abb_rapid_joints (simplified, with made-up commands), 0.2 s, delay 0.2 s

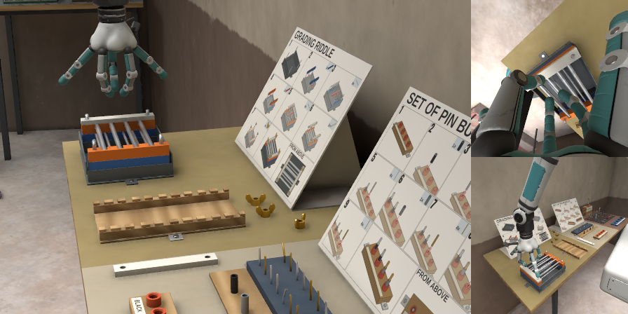R joints -15 37 113 1 29 113, 519 131 148, -1 1 -100, -14 -99 0, 33, tips 0 -25 147, 112 -36 130, 14 20 146, -14 20 146, -113 -37 129. Torso joints 861. Base. Camera 146 -1547 578, 34 88 -33, 93 -37 -1
MoveAbsJ [-15.5,37.5,113.4,1.0,29.3,112.6], v10, fine, tool0;
g_MoveTo 33.1;
Set_thumb [0.0,-24.7,146.6];
Set_index [112.4,-36.3,129.5];
Set_middle [14.2,19.9,146.3];
Set_ring [-14.1,19.9,146.2];
Set_little [-113.1,-37.0,128.8];
Set_torso [861.2];
Set_base [0.0,0.0,0.0];

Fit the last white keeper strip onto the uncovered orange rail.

MoveAbsJ [-7.1,36.7,117.4,1.1,26.2,104.2], v300, fine, tool0;
Set_thumb [0.0,-24.9,146.7];
Set_index [113.4,-36.4,128.4];
Set_middle [13.6,19.8,146.2];
Set_ring [-14.1,19.7,145.9];
Set_little [-113.6,-37.3,128.3];
